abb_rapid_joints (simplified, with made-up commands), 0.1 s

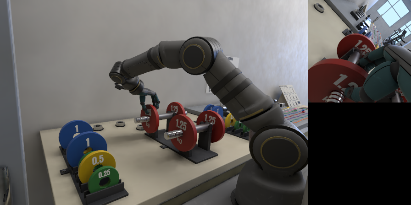R joints -28 37 -13 71 -41 91 112, 533 14 133, 0 -26 -97, 0 -97 26, 25, tips 11 17 104, 20 55 105, 5 55 106. Torso joints 452. Base. Camera -88 439 301, 80 -57 -18, -57 -82 4
MoveAbsJ [-28.1,36.7,-13.4,70.5,-41.1,91.4,112.1], v10, fine, tool0;
g_MoveTo 25.0;
Set_thumb [11.4,17.3,104.2];
Set_index [20.2,55.0,105.2];
Set_middle [5.2,54.7,105.6];
Set_torso [451.5];
Set_base [0.0,0.0,0.0];

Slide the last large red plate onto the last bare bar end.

MoveAbsJ [-28.1,36.8,-13.3,70.5,-41.0,91.4,112.2], v10, fine, tool0;
g_MoveTo 24.7;
Set_thumb [14.2,20.3,104.4];
Set_index [20.2,57.1,105.2];
Set_middle [5.2,57.8,105.4];
Set_base [0.0,0.1,0.0];
